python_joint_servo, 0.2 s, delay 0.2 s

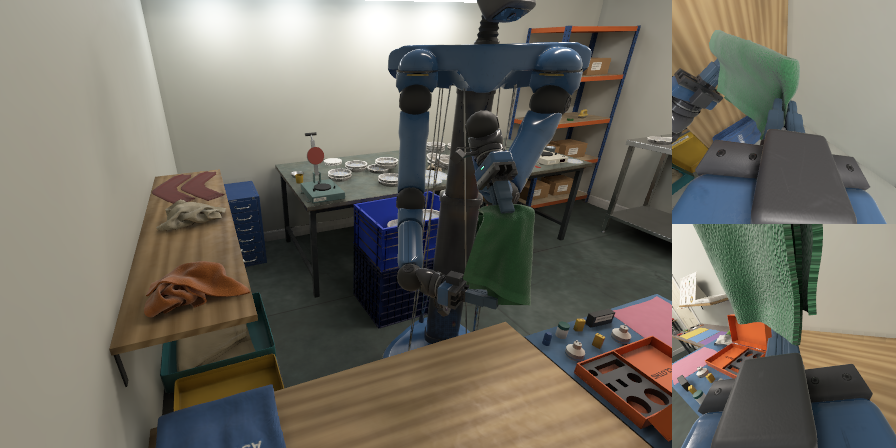R joints -6 28 50 104 -62 -108, 677 34 1114, 42 90 11, 90 -43 0, 3. L joints -31 42 104 -37 -106 117, 649 25 1344, 70 25 -67, 63 22 74, 8. Torso joints 834. Base. Camera 1466 -145 1676, -87 -23 -44, -25 97 -2
right.servo_j([-0.097, 0.488, 0.865, 1.818, -1.078, -1.883])
right.gripper.move(0.003)
left.servo_j([-0.537, 0.730, 1.808, -0.638, -1.855, 2.041])
left.gripper.move(0.008)
torso.move(0.834)
base.move(0.000, 0.000, 0.000)

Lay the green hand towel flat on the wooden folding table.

right.servo_j([-0.092, 0.412, 1.083, 1.667, -1.000, -1.773])
right.gripper.move(0.000)
left.servo_j([-0.520, 0.701, 1.850, -0.635, -1.855, 2.034])
left.gripper.move(0.007)
